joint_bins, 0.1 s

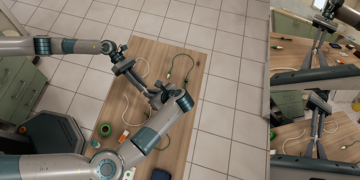R joints 77 35 -73 49 -68 89 -88, 745 -267 895, -11 59 -80, 98 17 -1, 15. L joints 54 1 -50 61 -84 46 -28, 739 -232 898, 16 -94 -29, -82 -29 50, 25. Torso joints 669. Camera 514 -514 1742, 20 32 -92, 84 -55 0

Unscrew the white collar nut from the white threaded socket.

128 128 128 128 128 128 128 0 129 128 128 128 126 129 88 50 128
